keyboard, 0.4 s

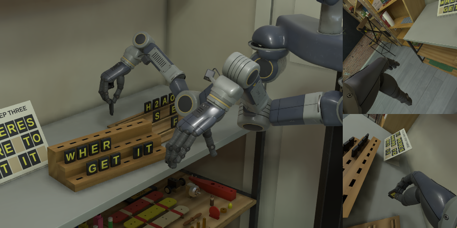R -200 688 1932, -7 100 -3, -91 -8 -40, 3, tips 15 38 124, 23 57 125, 6 56 125, -10 41 57, -22 42 52. L 61 582 1244, 0 100 0, 91 0 42, 96, tips 15 12 123, 21 -106 124, 4 -106 125, -13 -107 122, -28 -104 102. Base. Camera 843, 1 36 93, 100 -2 0

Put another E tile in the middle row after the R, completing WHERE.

R> d6 r15 s35 e14 x3 ring -1 1 -1 little 0 1 -1
